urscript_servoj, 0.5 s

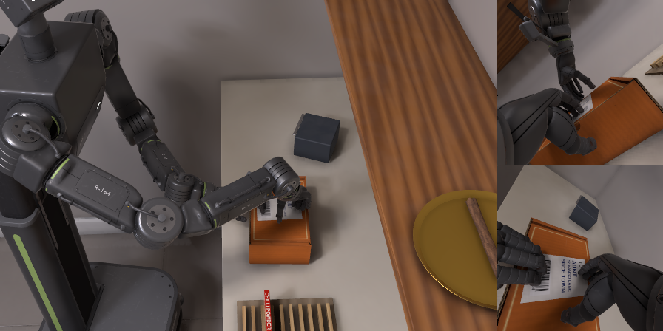R joints 61 15 -67 63 69 -64 -21, 596 -25 99, -8 -15 -99, 47 86 -17, 62, tips 12 2 104, 18 77 105, 3 77 106, -10 77 102, -23 78 91. L joints 12 4 -55 93 -56 -67 77, 506 -19 70, 59 5 -80, -79 -16 -59, 47, tips 13 -10 104, 18 -68 105, 3 -70 105, -11 -69 102, -23 -71 92. Torso joints 801. Base. Camera 622 -990 1230, -9 70 -71, 99 12 -1
servoj([1.0733, 0.2640, -1.1670, 1.0948, 1.1966, -1.1172, -0.3750]) # right
rq_move(58) # right
set_thumb([0.012, 0.002, 0.104]) # right
set_index([0.018, 0.077, 0.105]) # right
set_middle([0.003, 0.077, 0.106]) # right
set_ring([-0.010, 0.077, 0.102]) # right
set_little([-0.023, 0.078, 0.091]) # right
servoj([0.2135, 0.0632, -0.9526, 1.6313, -0.9855, -1.1739, 1.3476]) # left
rq_move(107) # left
set_thumb([0.013, -0.010, 0.104]) # left
set_index([0.018, -0.068, 0.105]) # left
set_middle([0.003, -0.070, 0.105]) # left
set_ring([-0.011, -0.069, 0.102]) # left
set_little([-0.023, -0.071, 0.092]) # left
set_torso([0.801])
set_base([0.000, 0.000, 0.0000])

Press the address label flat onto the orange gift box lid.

servoj([1.0959, 0.3293, -1.1330, 1.2100, 1.2113, -1.1723, -0.3035]) # right
rq_move(21) # right
set_thumb([0.012, -0.002, 0.104]) # right
set_index([0.018, 0.081, 0.105]) # right
set_middle([0.002, 0.089, 0.105]) # right
set_ring([-0.010, 0.081, 0.102]) # right
set_little([-0.023, 0.081, 0.090]) # right
servoj([0.2044, 0.0724, -0.9341, 1.7767, -0.9319, -1.2360, 1.2186]) # left
rq_move(38) # left
set_thumb([0.013, 0.002, 0.104]) # left
set_index([0.018, -0.080, 0.105]) # left
set_middle([0.004, -0.080, 0.106]) # left
set_ring([-0.011, -0.080, 0.102]) # left
set_little([-0.023, -0.079, 0.090]) # left
